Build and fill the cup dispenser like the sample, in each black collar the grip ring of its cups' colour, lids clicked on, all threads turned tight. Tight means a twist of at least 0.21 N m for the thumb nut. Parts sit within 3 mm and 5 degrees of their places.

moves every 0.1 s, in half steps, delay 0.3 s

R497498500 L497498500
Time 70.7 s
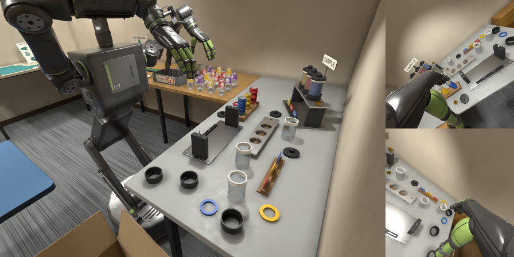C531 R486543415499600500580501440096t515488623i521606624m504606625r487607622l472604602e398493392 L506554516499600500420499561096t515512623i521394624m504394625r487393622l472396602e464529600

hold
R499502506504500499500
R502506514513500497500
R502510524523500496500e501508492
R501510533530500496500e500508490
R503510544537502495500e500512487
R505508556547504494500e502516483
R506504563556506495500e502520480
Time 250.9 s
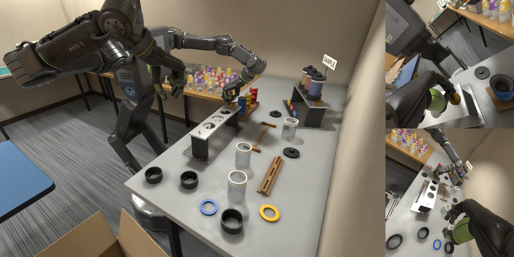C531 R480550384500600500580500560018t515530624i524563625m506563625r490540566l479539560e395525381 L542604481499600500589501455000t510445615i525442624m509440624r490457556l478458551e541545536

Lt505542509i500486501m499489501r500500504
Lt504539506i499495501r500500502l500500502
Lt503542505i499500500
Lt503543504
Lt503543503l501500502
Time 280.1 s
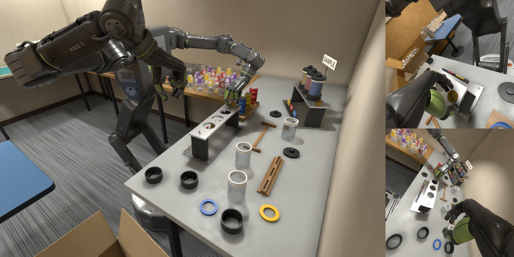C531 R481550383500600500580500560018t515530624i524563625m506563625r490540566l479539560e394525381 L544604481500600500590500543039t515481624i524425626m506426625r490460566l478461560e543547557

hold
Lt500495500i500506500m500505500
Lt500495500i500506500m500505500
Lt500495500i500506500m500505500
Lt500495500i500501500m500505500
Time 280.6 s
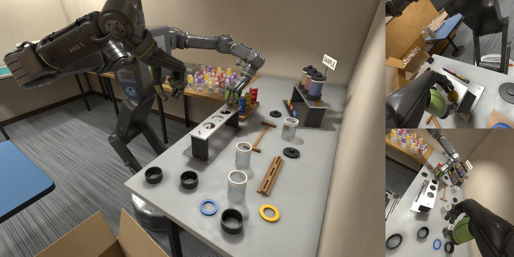C531 R481550383500600501580500560018t515530624i524563625m506563625r490540566l479539560e394525381 L544605481499600500590501543030t515476625i524431626m506431625r490460566l478461560e543547558

Lt500500499m500505500
Lt500492498i499507498m500503498
Lt502476492i498515496m500510495r500500498l501500498
Lt503469488i498518494m500513493r500500497
Lt503470489l501499497
Lr500500497l501499497
Li497517494m499513494r500500497
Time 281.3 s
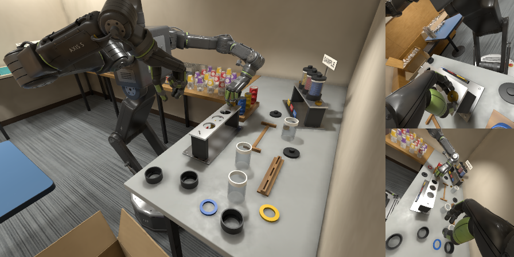C531 R481550383500600501580500560018t515530624i524563625m506563625r490540566l479539560e394525381 L544605481499600500590501543022t515472624i524434626m506436625r490460565l479461559e543547558

Lt504470488m499514494l500500498
L500498503500504500500t504469488i496518494r500500497l500500498
L500498503500520500500t504468487l500500498e501492479
L498498501499538498500m499515494r500499497l500499498
L497498503500546500500t504467486i497520493r500499497l500499498
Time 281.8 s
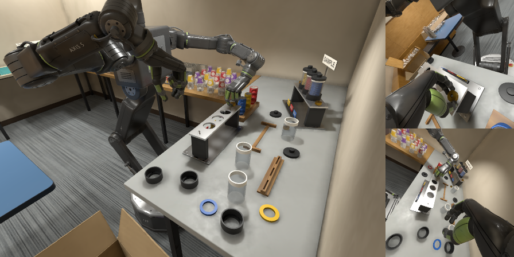C531 R481550383500600501580500560018t515530624i524563625m506563625r490540566l479539560e394525381 L544605481499600500590501543021t515472624i525435625m506436625r490460561l479460555e543547558

L497498503500548500500t503464484i497522492m500516493l500499498
L498498504500550500500t501461482i497524491m501516492r500499498
L497498505500548500500l500499499
L498496507502548499500t495462481r500498499e494488453
L498496510502550499500
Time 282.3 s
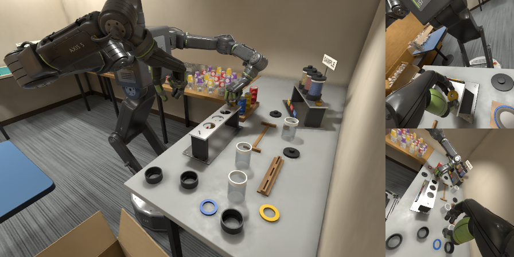C531 R481550383500600501580500560018t515530624i524563625m506563625r490540566l479539560e394526381 L544605480499600500600501508019t521471624i524434626m505439624r490459557l478459552e543546546

L498496510500550500500t490463482i496525490m500513493
L499496511500546500500t487463482i496526490m500511493
L502496512502530499500
L502494512502514499500t483464482i499527489m501509494
hold
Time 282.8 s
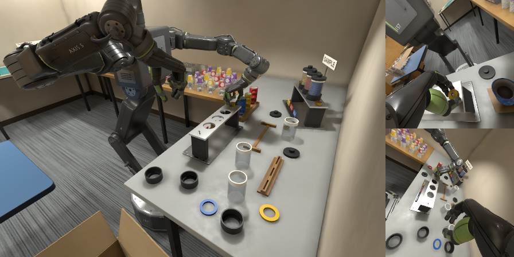C531 R481550383500600501580500560018t515530624i524563625m506563625r490540566l479539560e394526381 L544605480499600499593501465016t530469623i522433626m505443624r490457556l478458551e541545536

Lt489464482
Lt500474489i499522492m500506496
Lt511507504i500503499m499501500
Lt512522509i500492502m499499502
L514500504t511524509i500489502m499496502
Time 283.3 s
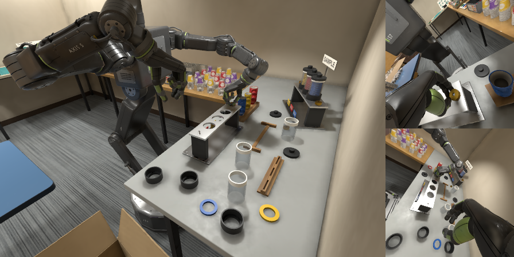C531 R480550383500600501580500560018t515530624i524563625m506563625r490540566l479539560e394526381 L543605480499600500589501455000t505453617i521436625m506444622r490457556l478458551e541545535

Lt511525508i499489501m499495500
Lt514536508i501491500m500487500r500502504l501502502
Lt513539507i502496499r500501504l500501503
Lt515543507i502499499m501491501r500502507l501502506
Lt518546506i502501500m501496501r500500504l500501504
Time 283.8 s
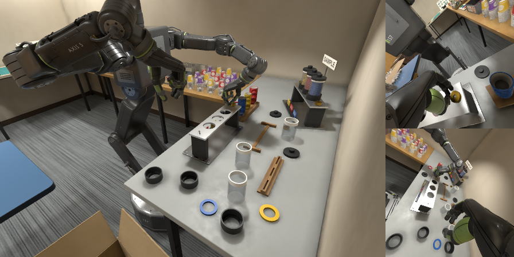C531 R480550383500600501580500560018t515530624i524563625m506563625r490540566l479539560e395525381 L542604480498600499589501454005t507453617i521428626m505438624r490457556l478458551e541545535

Lt509518501i501501500r500500504
Lt497492500r500500502l500500502
Lt492483501r500500502
Lt493485500
Lt496492500r500501501l501500502
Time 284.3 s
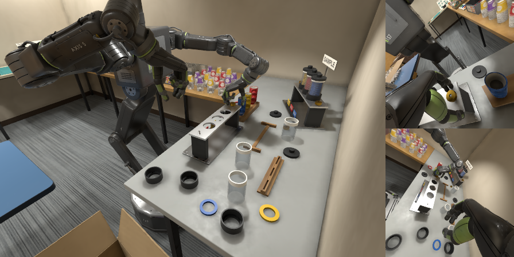C531 R482550383500600500580500560018t515530624i524563625m506563625r490540566l479539560e395525381 L545605481499600500590501455057t523499624i523426626m506427625r490459563l478460557e541545535

Lr500501501
hold
Lt500499500r500500501
hold
hold
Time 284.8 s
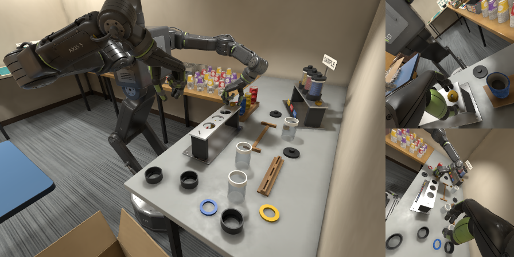C531 R481550383500600501580500560018t515530624i524563625m506563625r490540566l479539560e394526381 L544605481500600500590500456040t515481625i523426625m506426625r490460565l479461559e541545535

hold
hold
hold
L500498503500488500500
L498498501500478500500
